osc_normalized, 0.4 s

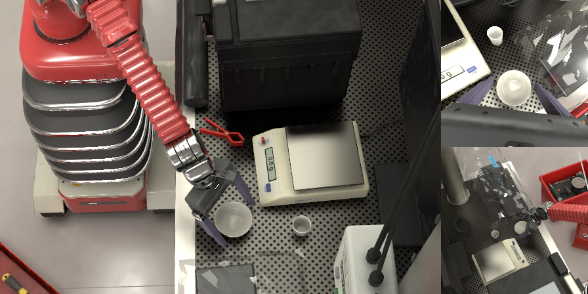R 635 460 33, 27 37 -89, 82 -58 0, 113. Camera 1271 473 1696, -45 -2 -89, 2 100 -4

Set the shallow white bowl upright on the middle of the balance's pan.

[0.002, 0.000, 0.004, 0.000, 0.000, 0.000, -0.15]
